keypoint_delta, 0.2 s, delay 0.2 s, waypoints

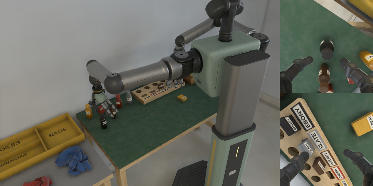R 200 964 1559, -10 99 10, 19 12 -97, 65, tips 0 -43 145, 23 102 129, 0 40 147, -23 100 131. L -293 946 1199, -1 100 0, -87 0 49, 51, tips 0 35 145, 23 -101 131, 0 -33 147, -23 -103 129. Base. Camera 1083, -3 57 82, 100 6 0

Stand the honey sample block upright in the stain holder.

R545511428512489528438497521t500500500i500500500m500500500r500503497 L499501500504499498496499502t500500501i500498497m500500500 B500499500
